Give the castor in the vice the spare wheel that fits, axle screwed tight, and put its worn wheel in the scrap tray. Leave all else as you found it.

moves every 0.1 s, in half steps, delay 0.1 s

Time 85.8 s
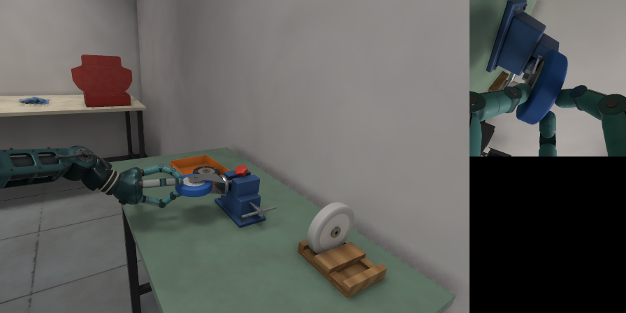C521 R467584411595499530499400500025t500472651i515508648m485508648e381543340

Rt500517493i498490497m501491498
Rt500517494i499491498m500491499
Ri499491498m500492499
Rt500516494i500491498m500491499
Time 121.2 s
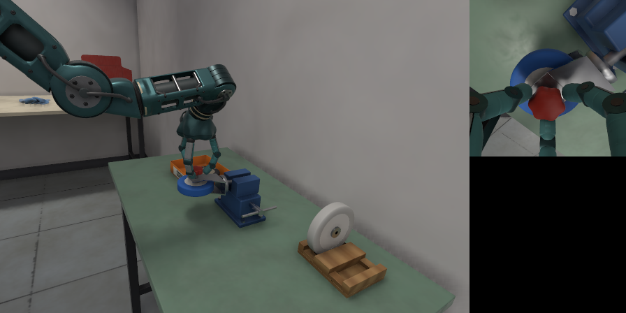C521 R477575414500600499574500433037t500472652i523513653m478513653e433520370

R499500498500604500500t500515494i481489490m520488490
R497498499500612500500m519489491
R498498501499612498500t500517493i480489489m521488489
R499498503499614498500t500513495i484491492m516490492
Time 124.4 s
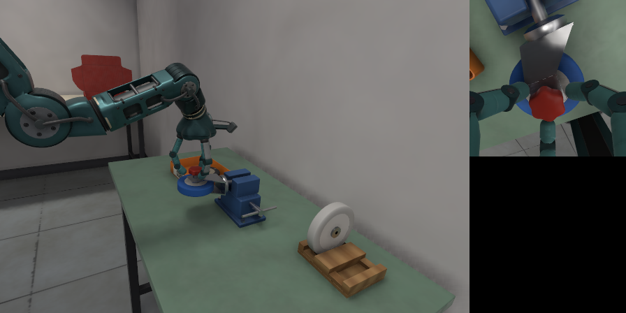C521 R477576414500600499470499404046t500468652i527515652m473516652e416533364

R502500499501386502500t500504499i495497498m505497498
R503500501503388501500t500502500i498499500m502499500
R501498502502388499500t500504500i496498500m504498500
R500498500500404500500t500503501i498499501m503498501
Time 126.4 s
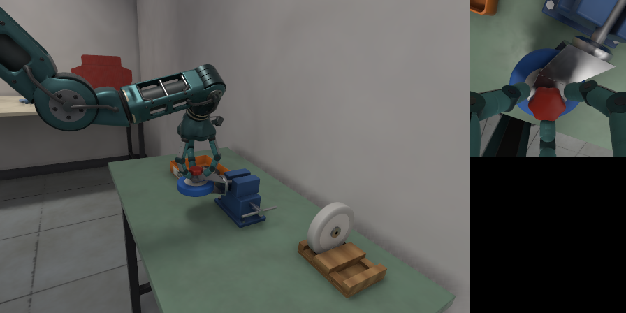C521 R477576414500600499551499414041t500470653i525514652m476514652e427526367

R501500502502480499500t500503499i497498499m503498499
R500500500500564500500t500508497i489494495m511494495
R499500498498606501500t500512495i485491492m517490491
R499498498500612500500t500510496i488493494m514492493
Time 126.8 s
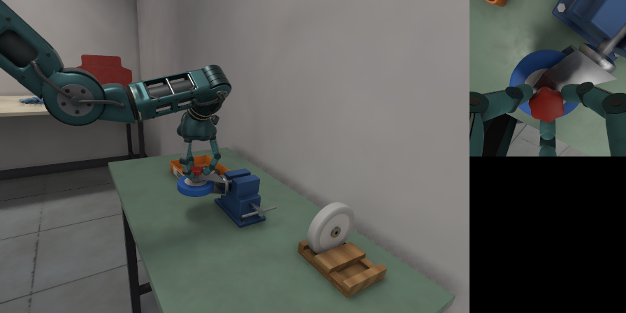C521 R477576414500600500557500418036t500473652i522513652m477513653e430523368

R500498500499612498500t500511496i487493494m514492493
R500498500499612498500t500509497i489494496m511493495
R500498500499612498500t500503499i496498499m504498499
R500498500501598497500t500499500i501500500m499500500
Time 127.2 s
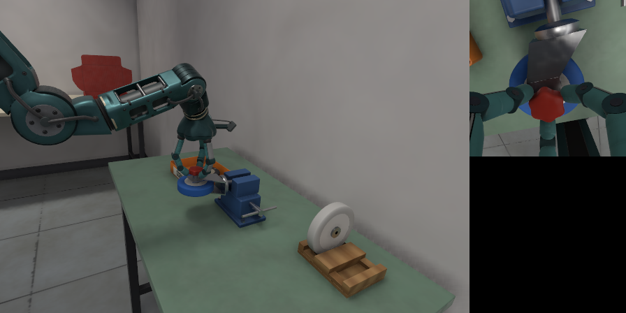C521 R477576414499600499478499402034t500474652i521512652m478513652e418531364

R500498500501522497500t500498500i501501500
R500500500500438500500t500498500i502501500m499501500
R502502499498396501500t500498500i502501500m498501500
R503500501501386502500t500498500
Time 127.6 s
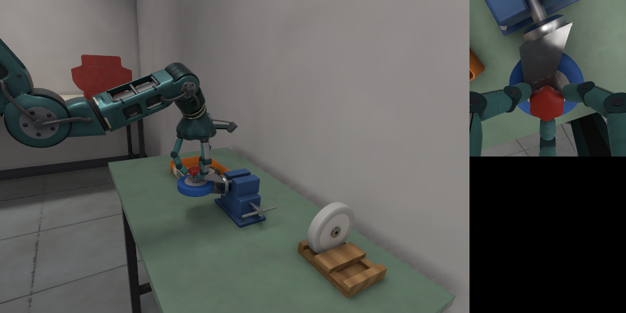C521 R477576414500600499470499405039t500471652i523513652m477513653e416533364

R501500502501386502500
R500498500503388501500t500503500i498499500m503498500
R500498500503388501500t500505500i497498500
R500498500501402502500
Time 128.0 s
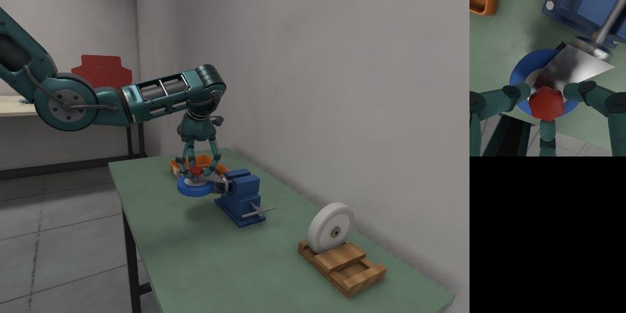C521 R477576414500600500551500414039t500471652i524514652m476514653e427526367

R501500502500480500500t500503499i496497498m505497498
R500502500500564500500t500510496i486492493m514492493
R499500498500604500500t500516492i479488488m522487487
R499498498500614500500t500515493i482489490m520488489
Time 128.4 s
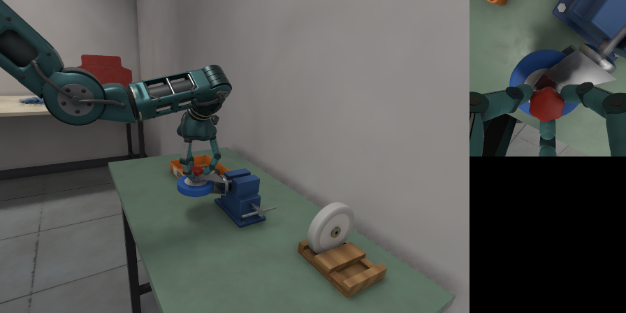C521 R477576414499600500549500413034t500473652i521512651m478512652e430523368

R498498501499616498500i482490491
R498498501499616498500t500511496i486492494m515491493
R500498500499614498500t500504499i495497498m505497498
R500498500501606497500t500499500i501500500m499500500
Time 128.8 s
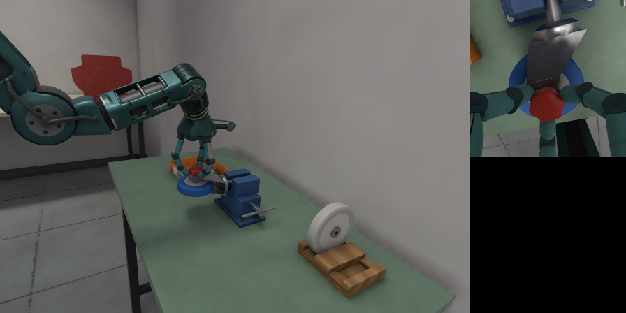C521 R477576414499600499468499405033t500474652i521512651m479512652e418532364

R501498502501568497500t500499500
R501498502501524497500t500498500i502501500m499501500
Rt500498500i502501500m499501500
Rt500497500i503501500m498501500
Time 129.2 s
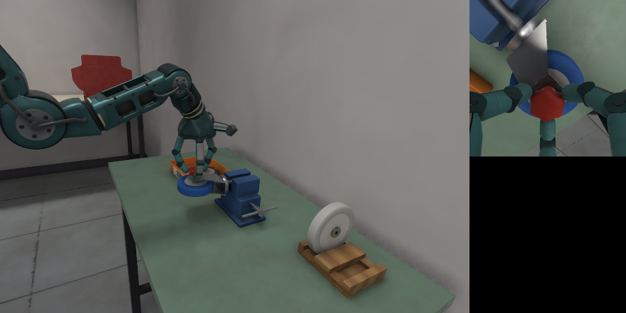C521 R477575414500600500433500426038t500472652i523513652m477514652e413534364

Rt500499500m498501499
R500500500500492500500
R500500500500454500500m498501500
R500502500498412501500t500499500i502501500
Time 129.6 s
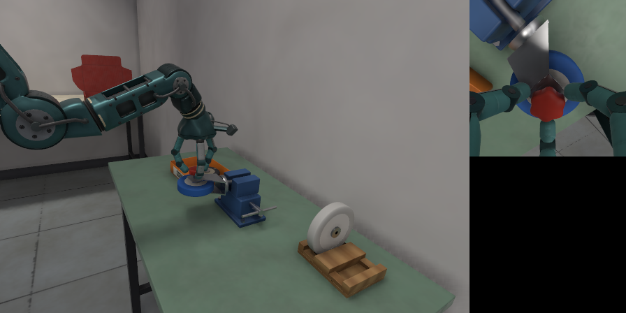C521 R477576414500600500438500421042t500470652i525515652m475515651e413534364

R502502499501392502500m498501501
R502500499501388502500i500500501m499500500
R502500499503388501500i500500501
R503498501503388501500t500502500i499499500m502499500
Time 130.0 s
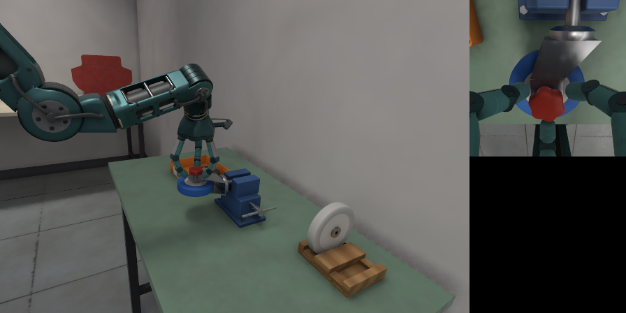C521 R477576414500600499512499401045t500469652i527515652m473515652e421530365

R501498502500388500500t500504500i496498500m503498500
R501498502500402500500i496497500
R500500500501480502500t500504500i496498500m504498500
R502500499500564500500t500499500i499500500m500500501
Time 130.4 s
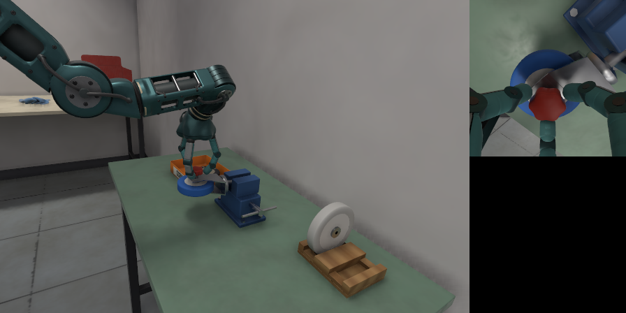C521 R477576414500600500574500433038t500472652i523513652m476514652e432520370

R499500498499606498500t500508497i489494495m511494495
R499498498499614498500t500517493i479488489m521488489
R497500499500612500500t500523490i473484484m528484484
R498500501500612500500t500517493i480489489m520489490
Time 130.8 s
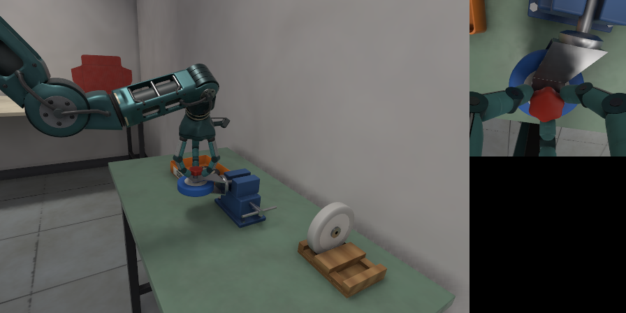C521 R477576414500600499519499402034t500474652i521512651m478513651e424528366

R498500501499612498500t500505498i494496497m506496497
R498500501501598497500t500498500i501501500m499501500
R500500500501520497500t500497500i502501500m498501500
R501500502500436500500t500497500i502501500m498501500
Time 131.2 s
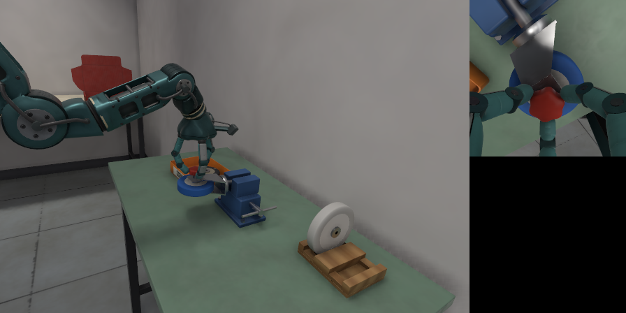C521 R477576414499600500442500419036t500473652i522513652m477513652e414533364

R503502501500396500500t500497500i502501500m498501500
R503500501500388500500t500499500i501500500
R500500500500388500500t500501500i502501500
R500498500501386502500t500501501i499499501m501500501
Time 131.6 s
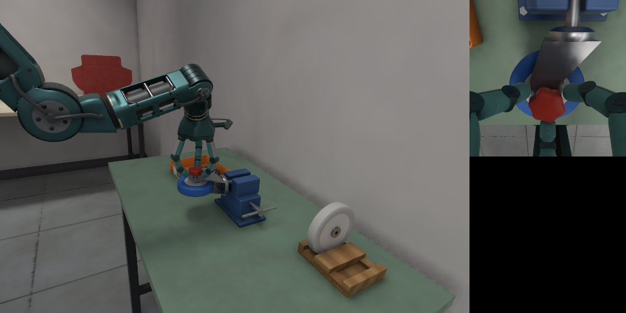C521 R477576414500600499512499401041t500470652i524514652m475514652e421530365

R500498500501386502500t500503501i497498501m503498501
R503498501503404501500t500504501
R501500502500482500500t500501500i499499500m501500500
R500500500500564500500t500507497i490494495m509495496
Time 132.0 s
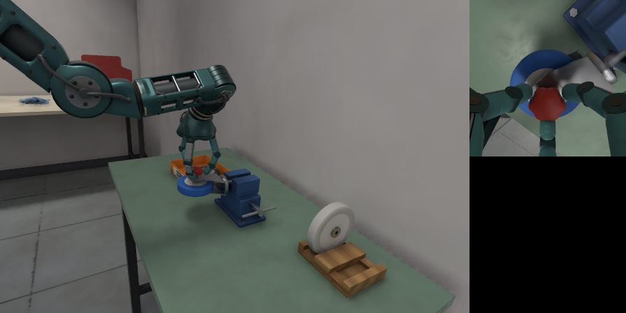C521 R477576414500600500572500431037t500472653i523513653m477513653e432520370

R499500498500604500500t500512495i485491492m516491492
R499500498500612500500t500511496i486492494m515491493
R497498499499614498500t500511495i486492493m515491492
R498498501499614498500t500509496i488493494m512493494
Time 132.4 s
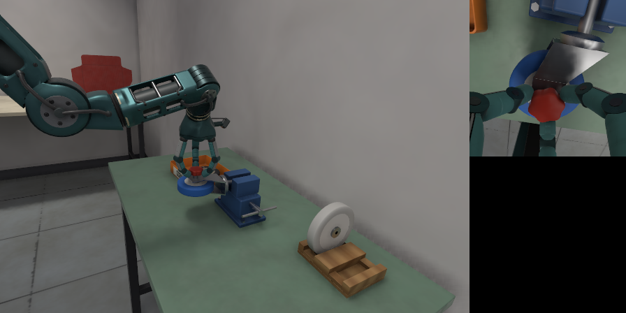C521 R478576414499600499520500402034t500474652i521512652m478513652e424528366

R498498501499612498500t500503499i496498498m504498498
R498498501501598497500t500499500i501500500m499500500
R500498500501522497500t500498500i501501500m499501500
R500498500500438500500t500498500i501501500m499501500
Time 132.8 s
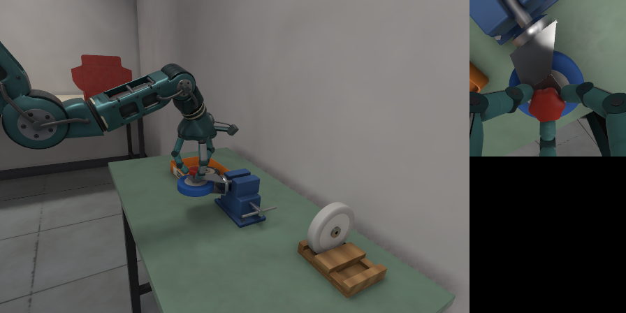C521 R477576414499600500442500419036t500473652i522513652m477513652e414533364

R503500501500396500500t500498500i501501500m498501500
R503500501502386499500
R503500501502388499500
R502500499500388500500t500502500i498499500m502499500
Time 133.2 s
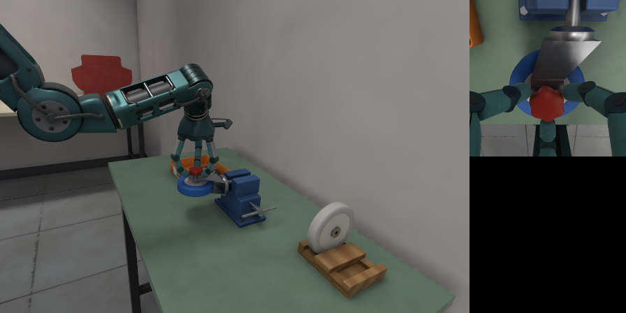C521 R477576414500600500512500401040t500470652i524514652m475514652e421530365

R500498500500388500500t500504500i497498500m503498500
R501498502501402502500
R501500502501480502500t500499500i499499500m500500501
R500500500500564500500t500508497i488493494m511494495
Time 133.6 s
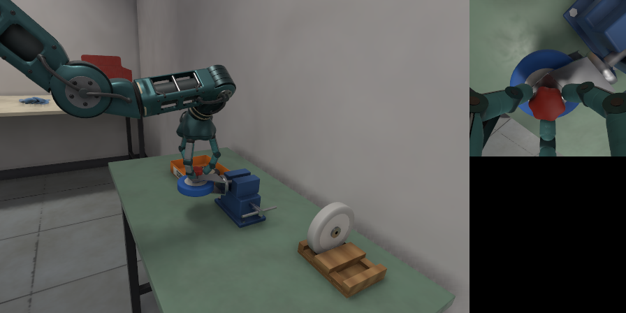C521 R477576414500600500574500433037t500473652i522513653m477513652e432520370

R499500498500604500500t500517493i478488488m523487488
R497498499500612500500t500520491i475486485m526485485
R497498499499614498500i477487487m524486487
R498498501499614498500t500514494i483490491m517490491
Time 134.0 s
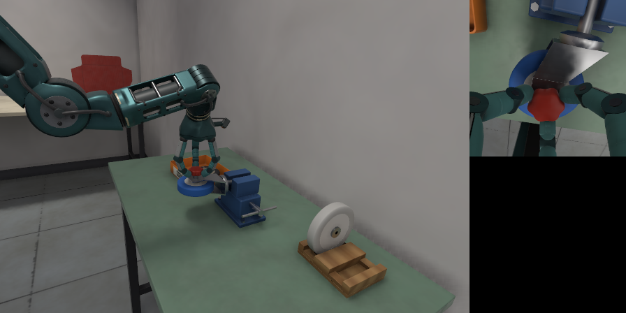C521 R478576414499600499520500402033t500474652i520512651m479512652e424528366

R498498501499614498500t500505499i494497498m506497498
R498498501501606497500t500499500i501500500m499500500
R501498502501566497500t500498500i501501500m499501500
Rt500498500i501501500m499501500
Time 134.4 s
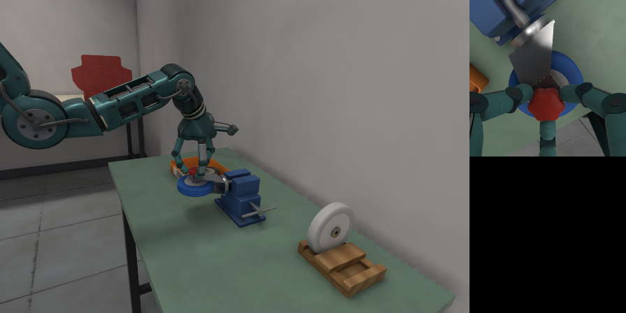C521 R477576414499600500437500423036t500473652i522512652m477513652e414533364

R501500502499504498500t500498500i501501500m498501500
R501500502t500497500i502501500m498501500
Rt500498500i502501499m498501499
R500500500500492500500
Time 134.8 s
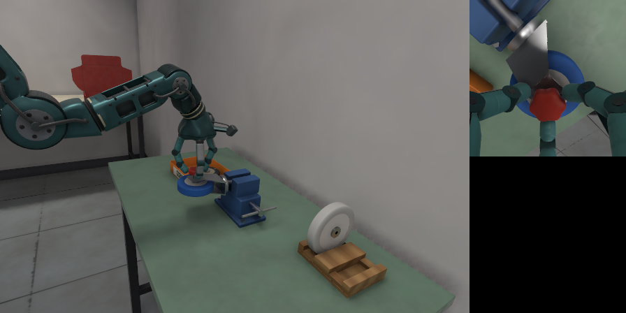C521 R477576414500600500433500425040t500470652i523513652m475514652e413534364

R499500498500454500500i503502500m498501500
R499500498500412500500t500499501i503502501
R502500499500392500500m498501501
R503500501501388502500
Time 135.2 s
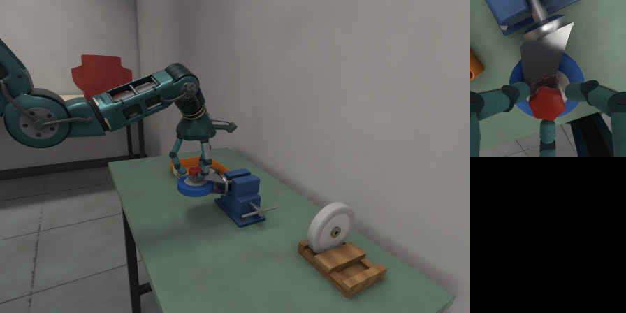C521 R477576414500600499471499404045t500469652i526515652m473515652e416533364

R503502501501388502500t500504499i496498499m504498499
R503500501501388502500t500503499i498499500m502499500
R501498502500388500500t500505500i497498500m504498500
R500498500503404501500t500504501i497498501m503498501
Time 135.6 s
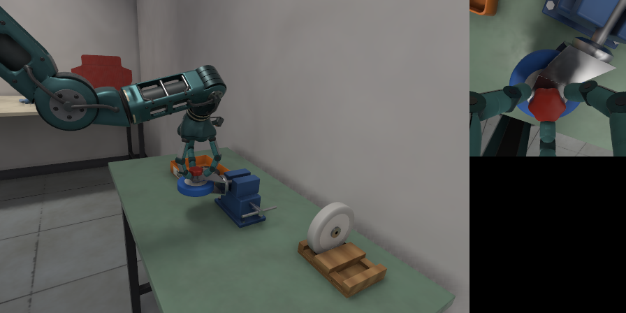C521 R477576414500600499542499409041t500471652i525514652m475515652e427525367

R500500500501480502500
R502500499500564500500t500502499i498499499m502499499
R501500497499604498500t500508496i491495495m510494495
R499500498499612498500t500512494i487492493m515491492
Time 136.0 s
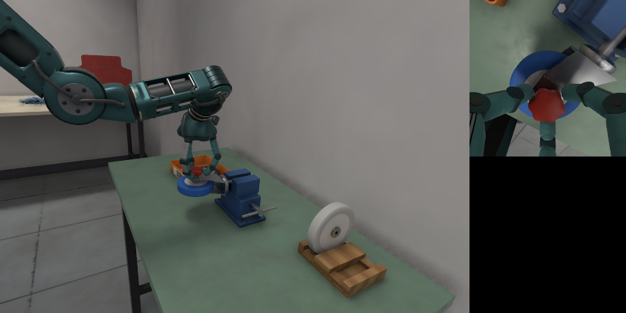C521 R477576414499600499549500413037t500473653i522513652m476514653e430523368

R500500500499614498500t500514494i486492493m516491492
R500498500500614500500t500512495i488493494m513493494
R500498500500614500500t500503499i496498499m504498499
R501498502501596497500t500499500i501500500m499500500
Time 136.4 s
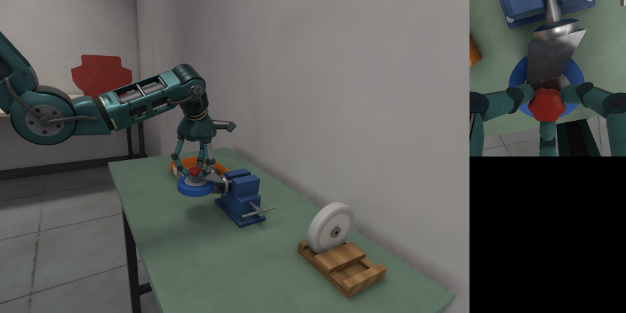C521 R477576414499600499477499403034t500474652i521512651m478513651e418532364

R500498500501518497500t500498500i502501500m499501500
R500500500500436500500t500497500i502501500m498501500
R500502500498396501500t500497500i502501500m498501500
R501502502501388502500i501501500m499501500
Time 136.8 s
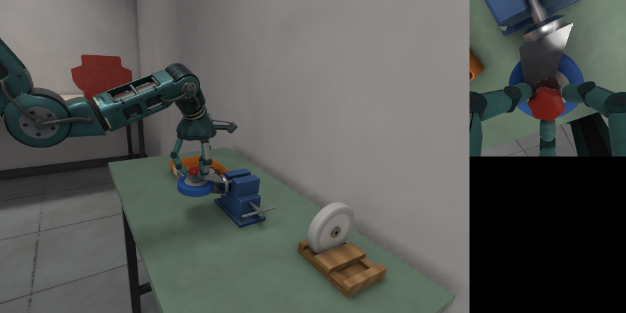C521 R477576414500600499470499404039t500471652i523513651m476514652e416533364

R501500502501386502500i501501500m499501500
R502498499503386501500t500502500i500500501m501499500
R500498500503388501500t500504500i498499501m503498500
R500498500501396502500m503498501
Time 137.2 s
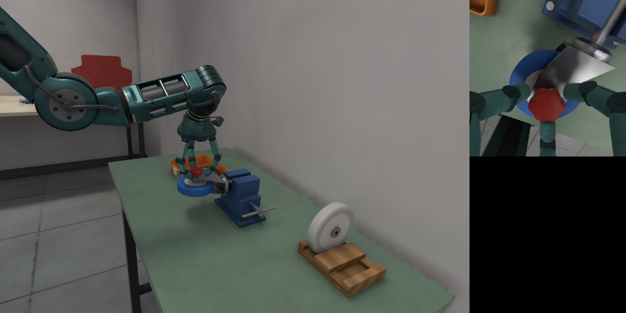C521 R477576414500600500552500414041t500471652i524514652m475514652e427525367

R501498502501434502500t500504500i497498500
R501500502500476500500t500505498i493496497m506496497
Rt500513495i483490492m517490492
Rt500519491i476486486m525486485
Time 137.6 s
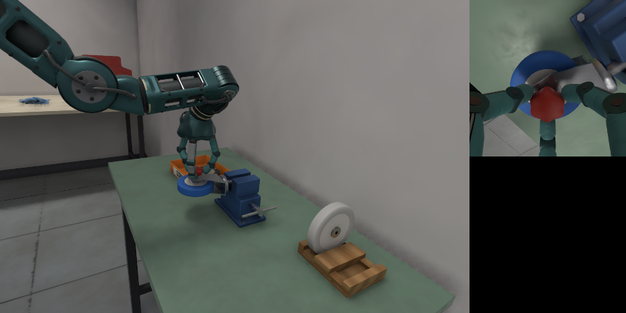C521 R477576414500600500581500441035t500474652i522513652m477513652e434518372

Rt500520491i475486486m526485485
Rt500516493i480489489m521488488
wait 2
R500500500500546500500
R502500499500592500500
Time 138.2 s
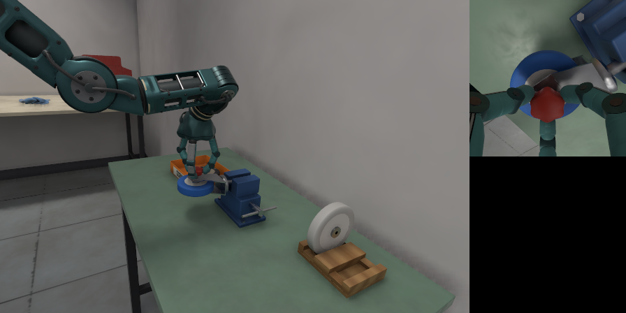C521 R477576414500600500578500438033t500475651i521512651m478513652e434518372

R499500498500610500500t500517493i479488489m522487488
R499500498499614498500t500519491i476487486m525485485
R499500498499614498500t500522489i473485484m528484482
R500500500500612500500t500523489i472485483m529483481
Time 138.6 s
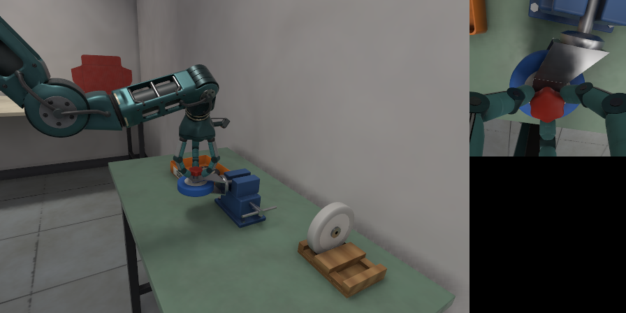C521 R477576414500600499508499400033t500475651i521512651m478513652e424528366

R500500500500612500500
R500498500499604498500t500517492i478488488m523487487
R498500501499566498500t500506498i492496497m508495497
R501502502500526500500t500499500i501500500m499500500
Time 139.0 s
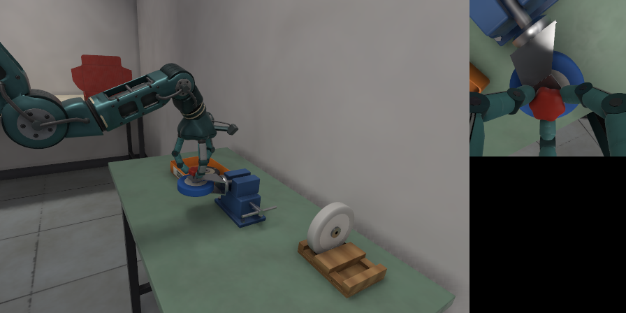C521 R477576414500600500438500422032t500476651i520512651m478513651e414533364

Rt500498500i501501500
R498502501500502500500t500497500i502501500m499501500
R498502501t500497500i502501500m499501500
Rt500495500i505503500m496502500
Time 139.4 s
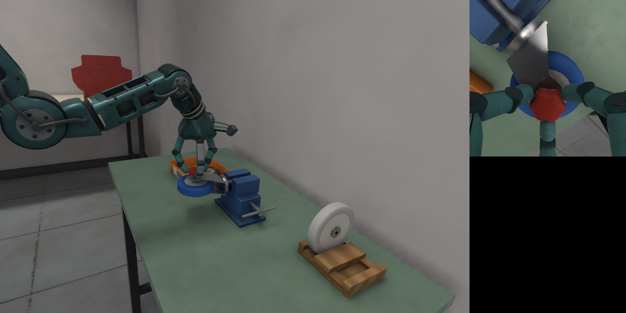C521 R477576414500600500433500426037t500473651i523513652m476514652e413534364

Ri506503500m496503500
Rt500496501i505503501
hold
hold
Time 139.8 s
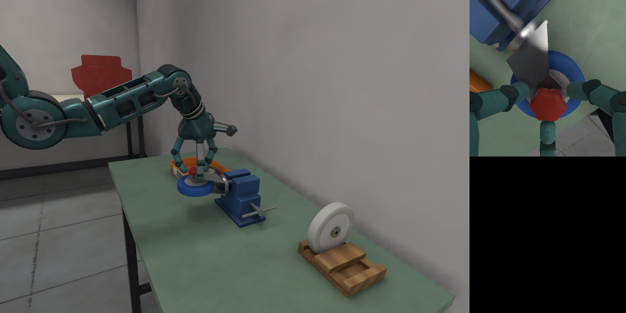C521 R477576414500600500433500426049t500468652i529517652m472516652e413534364

hold
R500488500t500497500i503501500m497502500
R500476500
R500460500t500494500i505503500m495503500
R499450498t500497500i502501500m498501500
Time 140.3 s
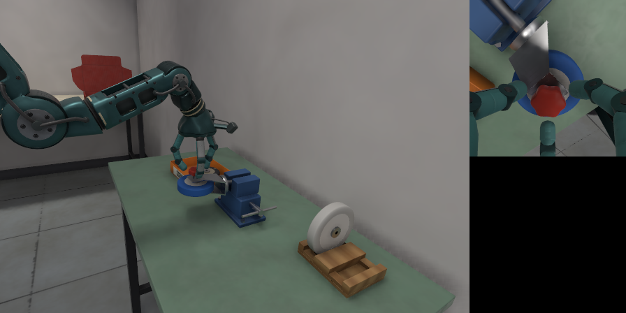C521 R477573414500600500433500426053t500465652i531518653m470518652e414534365

R493448495502494495500t500493500i506503500m494504500
R486450489504486489500t500489500i510505500m490506500
R480454485507480483500t500484500i514508500m486508500
R476456483508478480500t500487500i512507500m488507500
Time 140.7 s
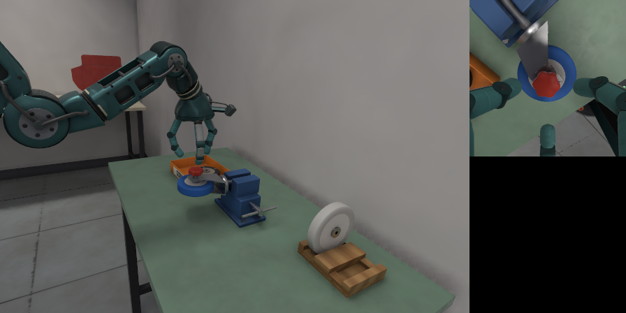C521 R476563413504600502437504422067t500457652i536521653m464521652e413534364

R473460480509476478500
R472462478511474477500
R472466478510474475500
R472468478508474476500
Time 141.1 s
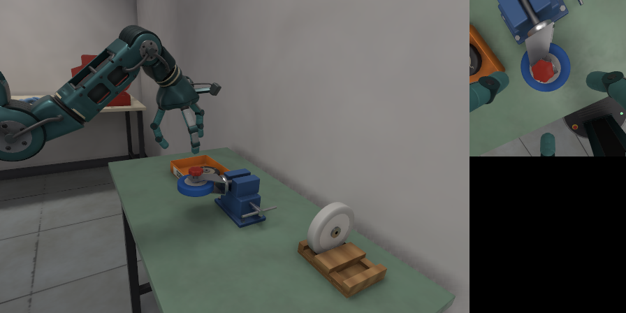C521 R472554410518598510451517414093t500445652i547527653m453527652e406538358

R474472479509474478500
R475476481508476480500
R479480484507480483500
R483484488506484486500
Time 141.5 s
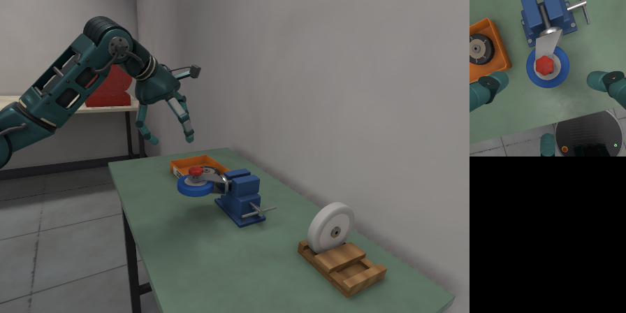C521 R465547405533592523475532408094t500445652i548528653m452528652e397541351

R492492493503490492500
hold
R501502502500500500500
R501502502
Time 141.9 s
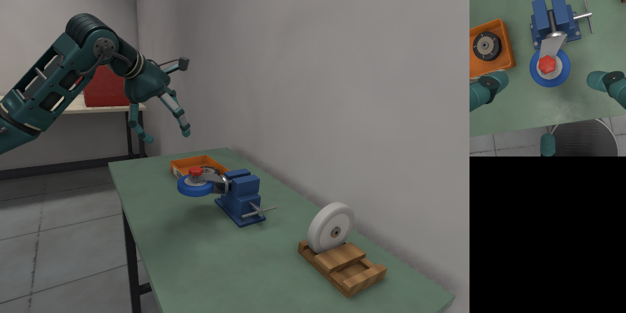C521 R463545404537588528485536408094t500445652i548528653m452528652e394542348

hold
hold
hold
hold
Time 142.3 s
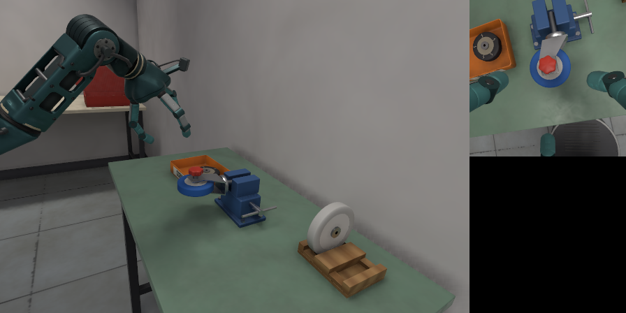C521 R463545404537588528485536408094t500445652i548528653m452528652e394542348

hold
hold
hold
hold
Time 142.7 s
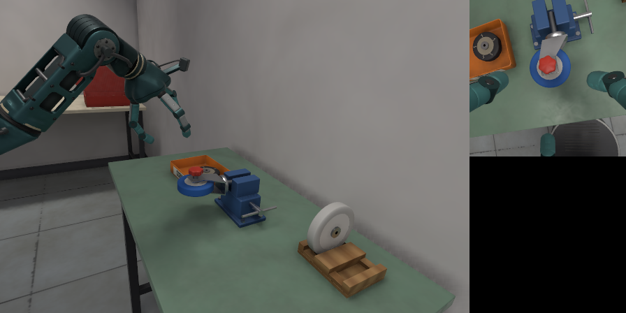C521 R463545404537588528485536408094t500445652i548528653m452528652e394542348

hold
hold
hold
hold
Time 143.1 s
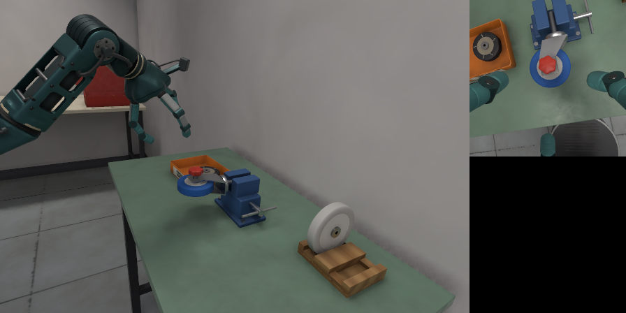C521 R463545404537588528485536408094t500445652i548528653m452528652e394542348

done
